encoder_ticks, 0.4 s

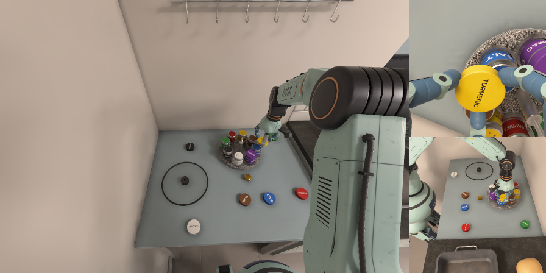R joints 10 35 87 1 52 -104, 546 -100 110, 0 0 -100, -5 100 0, 43, tips 0 -27 145, 27 16 146, -26 16 146. Torso joints 300. Base. Camera 50 207 692, 68 -2 -74, -3 -100 0
2165,2450,3034,2063,2638,867,43,0,-27,145,27,16,146,-26,16,146,300,0,0,2048

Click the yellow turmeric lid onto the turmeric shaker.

2089,2542,2833,2050,2743,981,28,0,2,130,-10,-6,121,12,-5,121,300,0,0,2048
